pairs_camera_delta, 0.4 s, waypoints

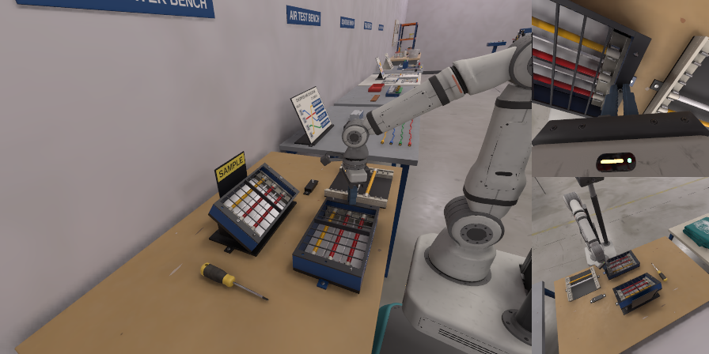R 281 74 810, 10 89 45, 5 -45 89, 8. Base. Camera 532, -8 -88 -46

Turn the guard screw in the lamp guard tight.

position x=+0 y=-1 z=-1 rotation rx=+1.3 ry=+9.7 rz=+5.0 grip=-8
